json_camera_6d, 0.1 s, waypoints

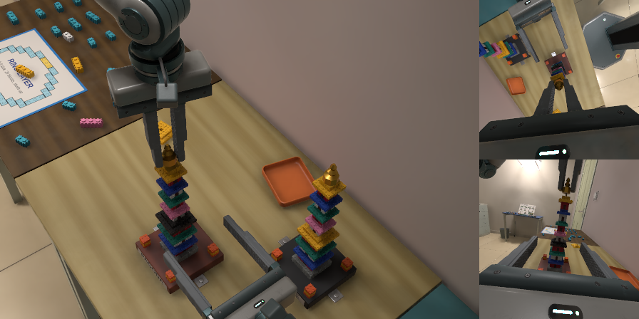R -63 135 910, -60 -61 51, 80 -45 41, 107. L -108 -8 844, -2 66 75, -93 27 -26, 23. Camera 1674, 2 -66 -75
{"right": {"position": [-0.063, 0.135, 0.910], "rotation": [0.019, -0.657, -0.754, 0.796, -0.446, 0.409], "gripper": 0.107}, "left": {"position": [-0.108, -0.008, 0.844], "rotation": [0.375, 0.705, -0.601, -0.927, 0.269, -0.263], "gripper": 0.023}}

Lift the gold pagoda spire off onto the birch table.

{"right": {"position": [-0.063, 0.135, 0.910], "rotation": [0.017, -0.658, -0.753, 0.797, -0.447, 0.407], "gripper": 0.107}, "left": {"position": [-0.109, -0.008, 0.844], "rotation": [0.427, 0.689, -0.586, -0.904, 0.308, -0.296], "gripper": 0.012}}
